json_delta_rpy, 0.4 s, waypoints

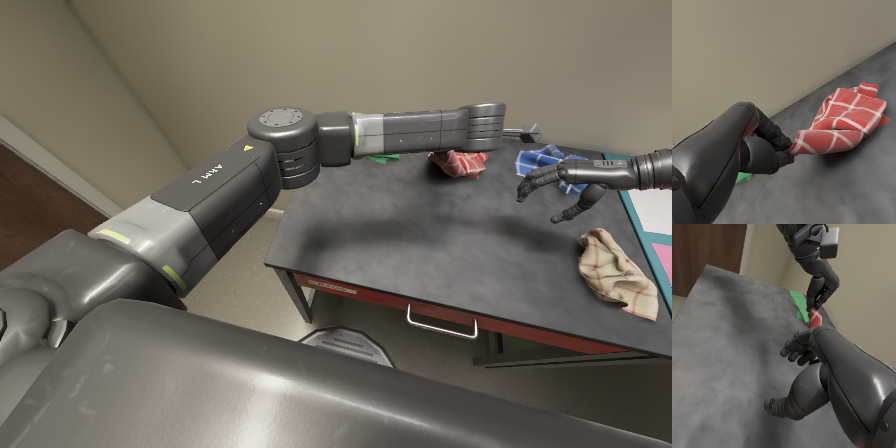R 463 -327 974, -17 25 -95, 41 90 17, 62, tips 15 8 124, 21 85 125, 4 85 125, -13 86 122, -28 88 110. L 591 -121 974, 21 2 -98, -97 -14 -21, 0, tips 13 -39 125, 22 -48 125, 4 -49 125, -13 -47 122, -27 -49 110. Base. Head 14 58. Camera 67 13 1410, 50 13 -86, 24 -97 -1

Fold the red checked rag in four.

{"right": {"position": {"x": -0.2, "y": 2.0, "z": 0.0}, "rotation": {"roll": 0.8, "pitch": 3.8, "yaw": -5.3}, "grip": 0.65, "thumb": {"thumb_x": 0.0, "thumb_y": -0.2, "thumb_z": 0.0}, "index": {"index_x": 0.0, "index_y": 0.5, "index_z": 0.0}, "middle": {"middle_x": 0.0, "middle_y": 0.2, "middle_z": 0.0}, "ring": {"ring_x": 0.0, "ring_y": 0.2, "ring_z": 0.0}, "little": {"little_x": 0.1, "little_y": 0.0, "little_z": 0.0}}, "left": {"position": {"x": 0.3, "y": 1.5, "z": 46.6}, "rotation": {"roll": 0.2, "pitch": -4.4, "yaw": -6.0}, "thumb": {"thumb_x": 4.1, "thumb_y": -25.1, "thumb_z": -9.8}, "index": {"index_x": -2.2, "index_y": 11.9, "index_z": -5.2}, "middle": {"middle_x": 0.4, "middle_y": 5.5, "middle_z": -2.8}, "ring": {"ring_x": 0.0, "ring_y": 0.1, "ring_z": 0.0}, "little": {"little_x": 0.1, "little_y": 0.0, "little_z": 0.0}}}
